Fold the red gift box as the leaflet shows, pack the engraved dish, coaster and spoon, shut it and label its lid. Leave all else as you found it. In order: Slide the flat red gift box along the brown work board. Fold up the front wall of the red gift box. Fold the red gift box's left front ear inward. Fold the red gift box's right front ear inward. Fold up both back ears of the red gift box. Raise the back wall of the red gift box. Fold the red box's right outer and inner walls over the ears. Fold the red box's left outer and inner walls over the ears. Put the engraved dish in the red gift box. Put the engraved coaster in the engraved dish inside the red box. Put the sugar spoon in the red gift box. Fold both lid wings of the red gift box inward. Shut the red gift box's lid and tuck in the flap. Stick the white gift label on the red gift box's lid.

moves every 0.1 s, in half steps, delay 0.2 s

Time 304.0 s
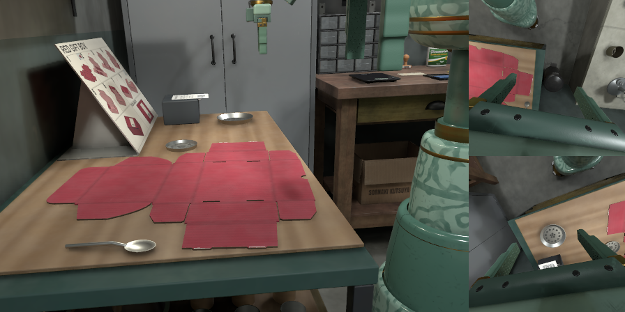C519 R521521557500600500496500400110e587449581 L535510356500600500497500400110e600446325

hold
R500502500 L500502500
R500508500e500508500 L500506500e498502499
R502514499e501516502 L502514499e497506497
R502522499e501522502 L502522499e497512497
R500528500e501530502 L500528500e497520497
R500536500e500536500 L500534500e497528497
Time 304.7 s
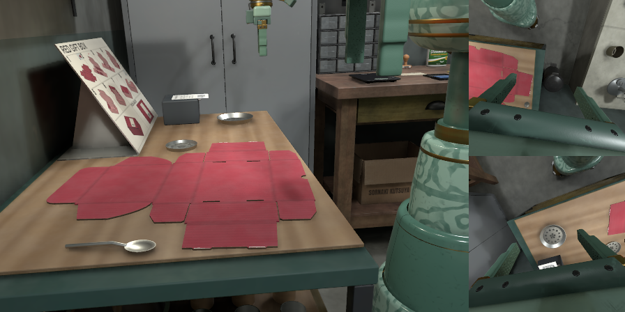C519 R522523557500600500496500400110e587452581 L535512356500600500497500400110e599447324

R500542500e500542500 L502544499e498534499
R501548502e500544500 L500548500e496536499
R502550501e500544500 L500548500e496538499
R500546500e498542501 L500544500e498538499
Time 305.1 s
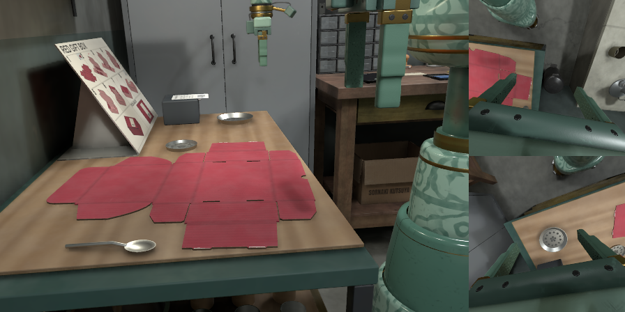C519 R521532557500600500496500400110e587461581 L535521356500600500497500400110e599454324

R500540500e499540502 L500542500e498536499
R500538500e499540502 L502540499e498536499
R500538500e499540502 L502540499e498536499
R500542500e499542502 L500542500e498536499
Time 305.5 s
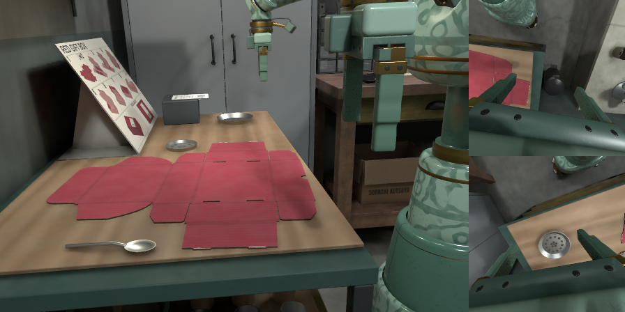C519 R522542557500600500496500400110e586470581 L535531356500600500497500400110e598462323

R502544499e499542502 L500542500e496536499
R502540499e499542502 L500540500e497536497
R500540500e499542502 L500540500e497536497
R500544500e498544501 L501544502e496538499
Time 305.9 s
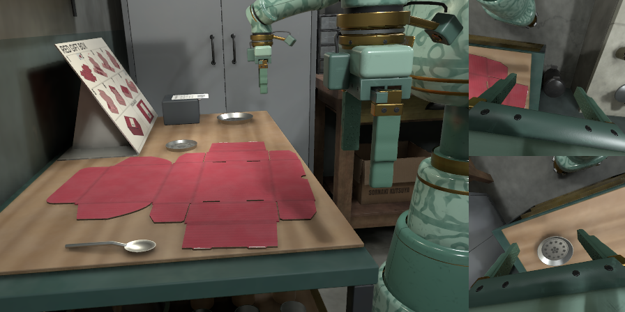C519 R522551557500600500496500400110e586479582 L535540356500600500497500400110e598470323

R500538500e499538502 L500538500e498534499
R502536499e497536503 L502536499e497532497
R502542499e497540503 L502540499e495534497
R500542500e497542503 L500542500e495536497
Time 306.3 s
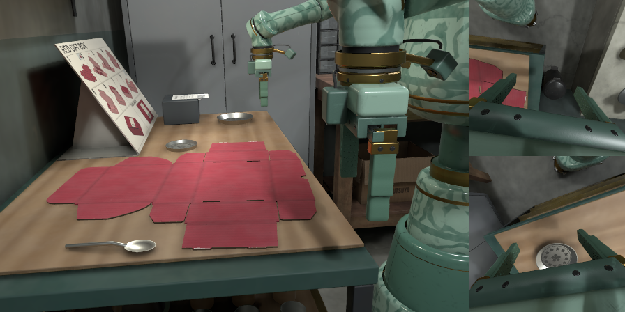C519 R521560557500600500497500400110e586488582 L535549356500600500497500400110e597478322

R500542500e497542503 L500544500e495538497
R500540500e497542503 L502542499e495536497
R502544499e497542503 L502542499e495534497
R502542499e497540503 L500540500e495534497
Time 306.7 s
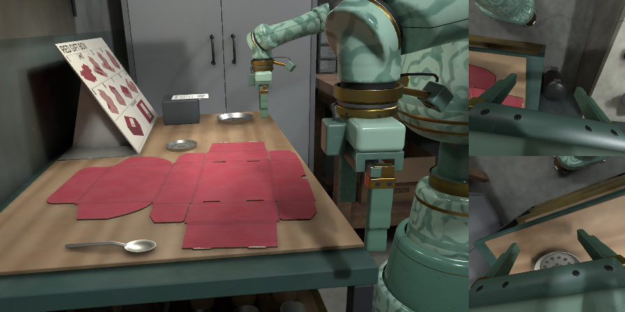C519 R522569557500600500496500400110e585497583 L535559356500600500497500400110e596486322

R502548501499500498500e496542501 L500542500e493534498
R502564501e496548499 L499540502499500498500e493532498
R502580501e498554499 L495536506e493532498
R495506506e501504502 L492484507e501490496
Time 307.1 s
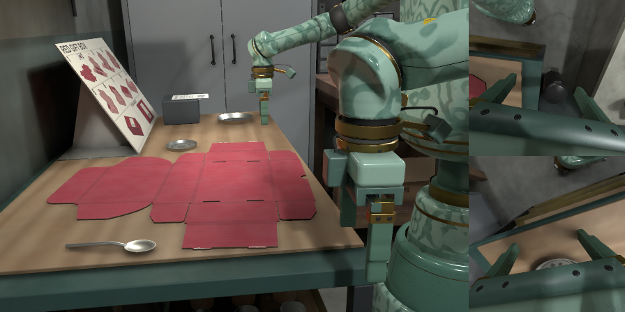C519 R522572557500600500496500400110e585503585 L536568356499600500497500400110e595493321

Re502486493 L491468505e504474501
L496480501
R507506496
L501502498501500502500
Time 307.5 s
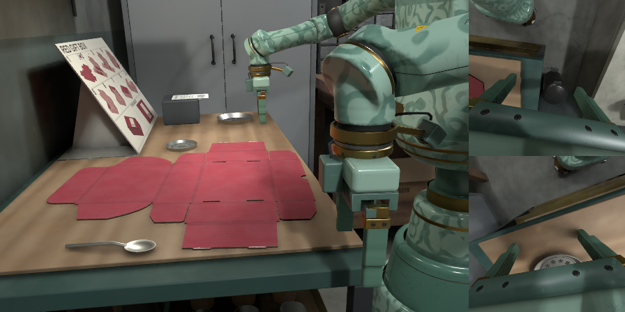C519 R520572558502600500496500400110e584502585 L534566357500600500497500400110e595491321

E508493
E528475
E549456
E558448
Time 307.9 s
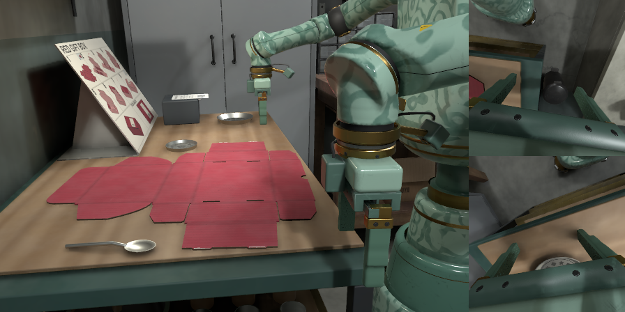C519 R521572557501600500496500400110e585502585 L535567356499600500497500400110e595491321

E546460
hold
hold
hold
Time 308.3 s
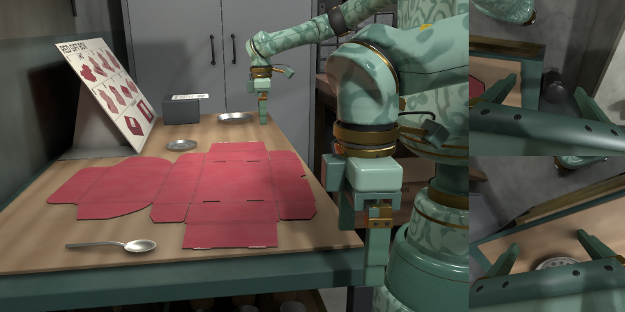C519 R521572557501600500496500400110e585502585 L535567356499600500497500400110e595491321

hold
hold
hold
R498462494500500500460 L490464514500500500460
R496420484500500500460 L479428529500500500460
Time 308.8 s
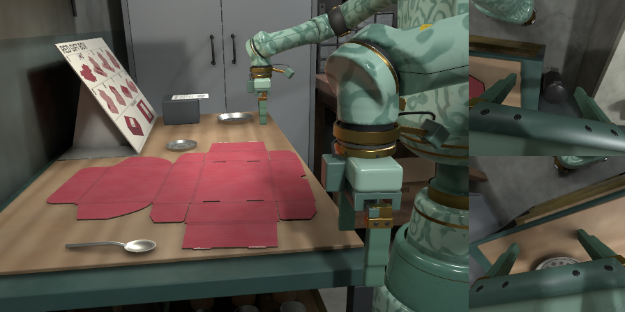C519 R521572557501600500496500400110e585502585 L535567356499600500497500400110e595491321

R491406466500500500460 L467418543500500500460
R489418448500498500460 L460430557500500500460
R482428430500498500460 L448440570500500500460
R478436419500500500467 L440446578500500500467
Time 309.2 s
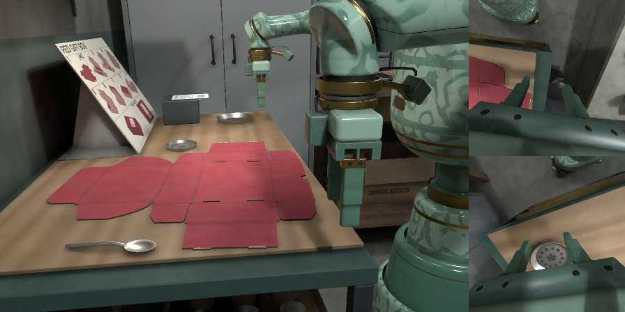C519 R519555550500600500497500400033e581497585 L529551365499600500498500400032e589494323

R475440411 L438448582
R475442409 L440448580
R475442405500498500500 L440448580
R475444405 L440448580
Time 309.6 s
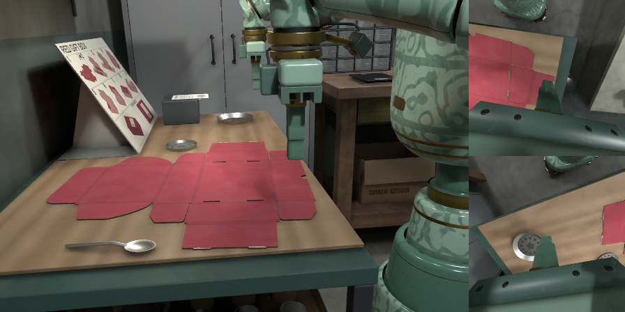C519 R514541532500600500497500400000e568494578 L516540382499600500498500400000e569499334

R475444405 L442448580
R477444407 L442448580
R477444407 L442448580e428472576
R477446413 L446452576e438472576
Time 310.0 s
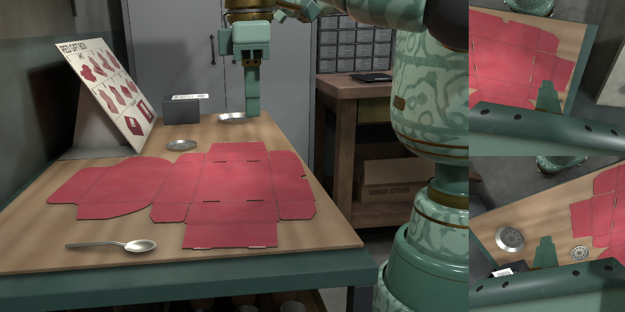C519 R508529511500600500497500400000e552487566 L503528399500600500498500400000e550493348

R486466446 L467472547e463482547
R497488482 L490490516
hold
R502498500500500502500
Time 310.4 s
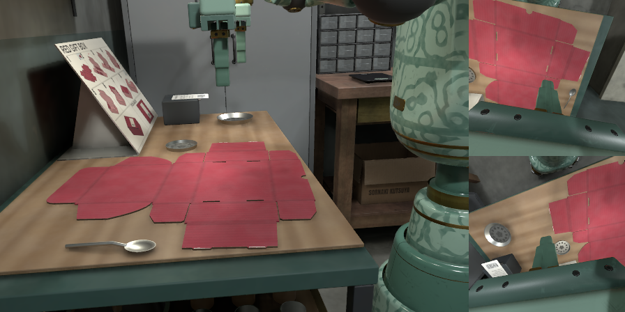C519 R505522499500600500498500400000e545482556 L495522410500600500497500400000e542489358

R500500500
B499500500
B493504504
B481510511
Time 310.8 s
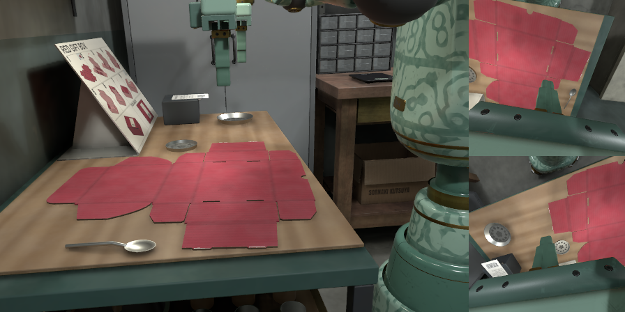C519 R505522499500600500498500400000e545482557 L496522410500600500497500400000e542490358

B470515519
B462519523
B461520524
B465517521
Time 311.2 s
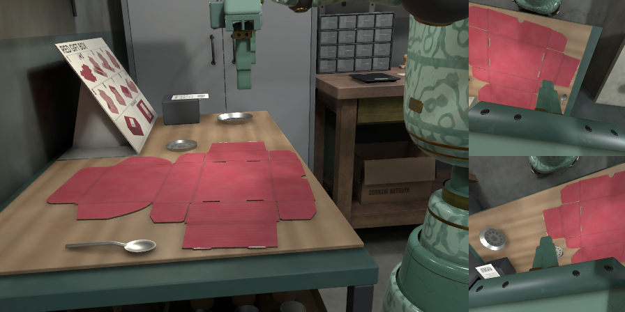C519 R515522487500600500502500400000e551482546 L510522397499600500502500400000e558489348

B475512515
B488506507
hold
hold
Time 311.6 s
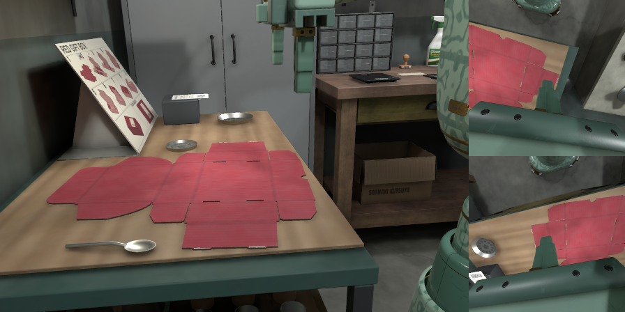C519 R525522476499600500507500400000e558482537 L524522386499600501507501400000e575490339

hold
hold
hold
hold
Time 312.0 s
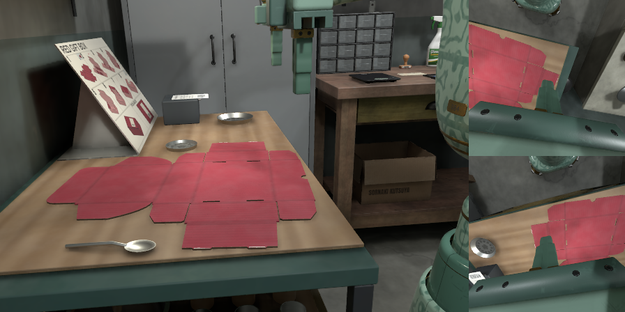C519 R524522476500600500507500400000e558482537 L523522386499600500507501400000e574490340

hold
R500502500 L500502500
R502510500e498486506 L502510500e499482488
R500526500e495484510 L502526500e497478480
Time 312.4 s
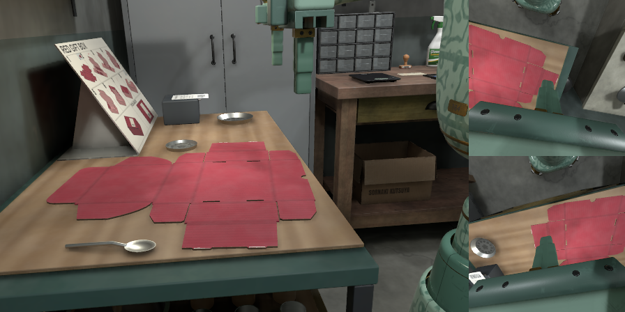C519 R524522476500600500507500400000e558482537 L523522386499600500507500400000e574490340

R498540502e493496510 L500540498e497490480
R498550502e493510510 L498550498e497506484
R500550502e493518508 L500550500e495514488
R502542500e492522505 L502542500500500498500e493520491
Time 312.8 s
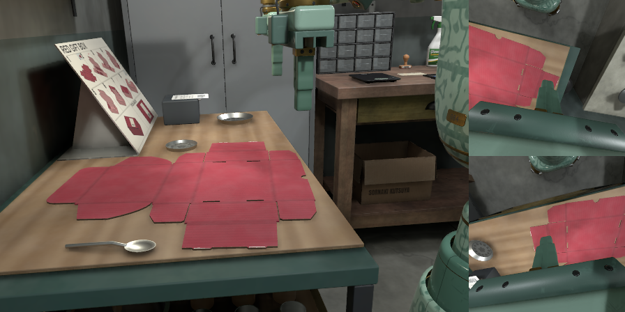C519 R524531476500600500507500400000e557481539 L523531386499600500507500400000e574488336

R502540500e492524503 L500540500e493522491
R500540500500500498500e492524503 L500540500e493524491
R500538500e492524503 L500538500e495524490
R502536500e492524505 L502536500e495524490
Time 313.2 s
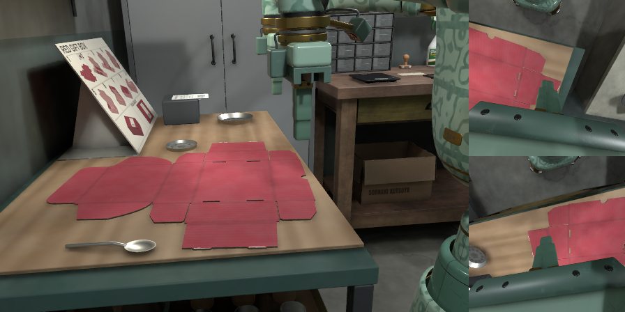C519 R524541476500600500507500400000e555487540 L523540386500600500507500400000e572493334

R502538500e492526505 L502538500e495526490
R502538502e492524505 L502538500e493524491
R502534500500500502500e492520505 L502534500e493522489
R502526500e492516505 L502524500500500502500e495518490
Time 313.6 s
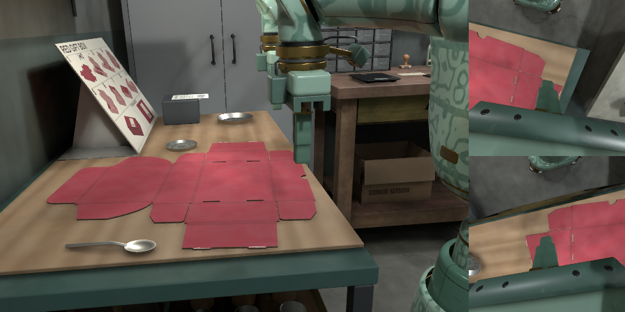C519 R524549476501600500507500400000e553492541 L523549386500600500507500400000e571498332

R502512500e496502504 L502510500e496504494
Re500492500 Le500492496
hold
hold
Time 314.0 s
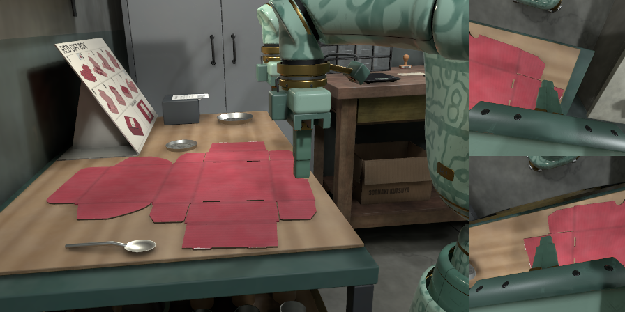C519 R524552476500600500507500400000e552493542 L523552386499600500507500400000e570499331

hold
R494502502 L500504500
R458510503 L500512496
R420520505 L498522494
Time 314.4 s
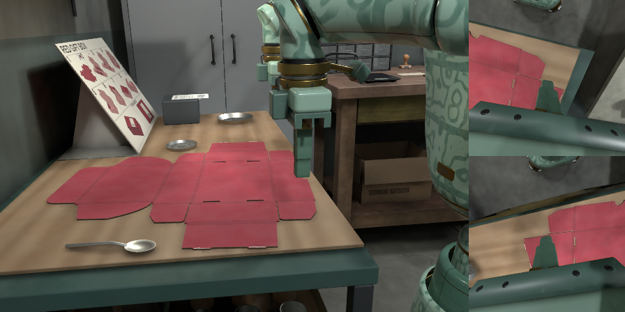C519 R523553476500600500507500400000e552493542 L523552386499600500507500400000e570499331

R399526505 L495528492
R395528507 L495528492
R395526507 L497526492
R395524507 L497526492500500498500
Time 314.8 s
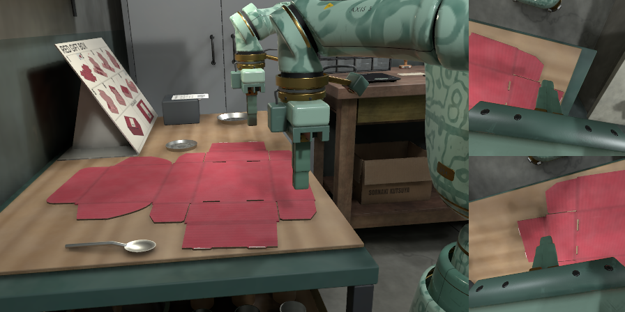C519 R504558477501600500507500400000e548498534 L522558385499600500507500400000e570502330

R393524507 L495528492
R401524505 L497526492
R442514504 L498514494
R480504503 L502504498
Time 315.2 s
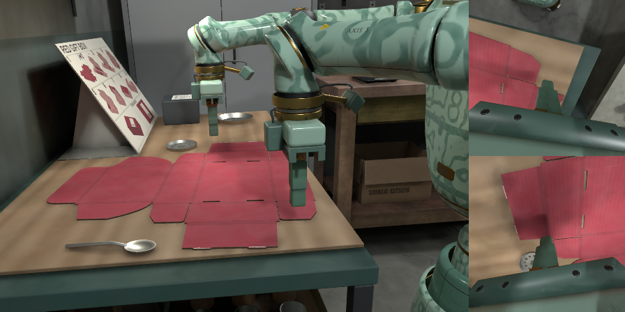C519 R482563479501600499507499400000e542505517 L521564383501600500507500400000e570506330

hold
hold
R494522506 L497512510
R489544509 L497526520
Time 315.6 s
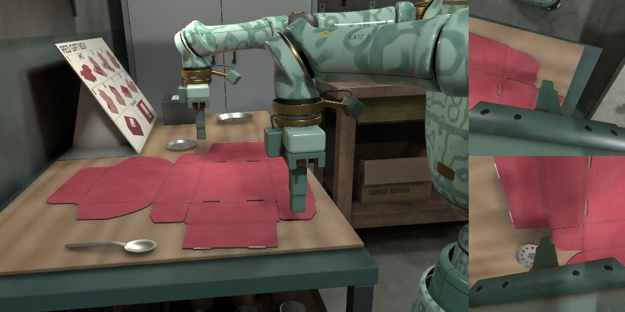C519 R479564479500600499507499400000e542506514 L521564383500600500507500400000e570506330

R493548508 L497532516
R500536502 L500530506
R509518491 L495518508
R515508485 L491506515
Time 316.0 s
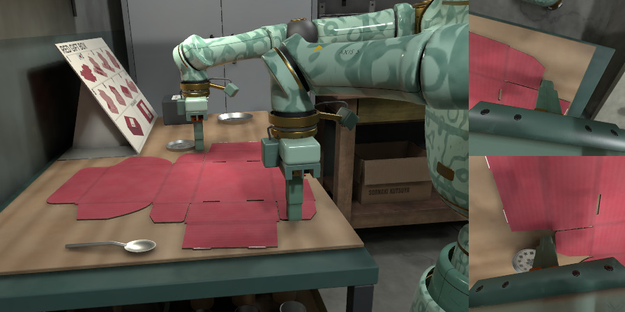C519 R478573481500600499507499400000e542510513 L520571386501600500507500400000e569510332

R525510488 L509500519
R534510494 L535498516
R548510499 L555498522
R556510502 L568498529
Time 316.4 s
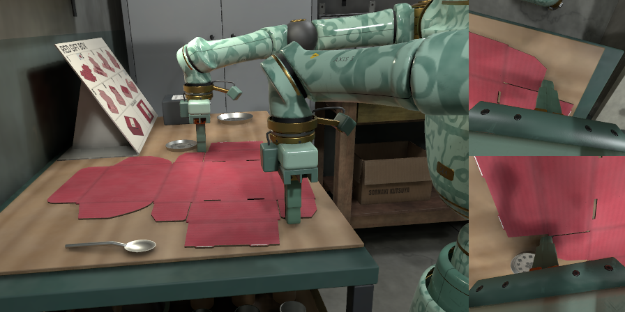C519 R480573480498600500506500400000e543510517 L522572388501600499507499400000e568510333

R560512504 L572498531
R562512504 L572498531
R556512502 L562498526
R546512501 L549498521
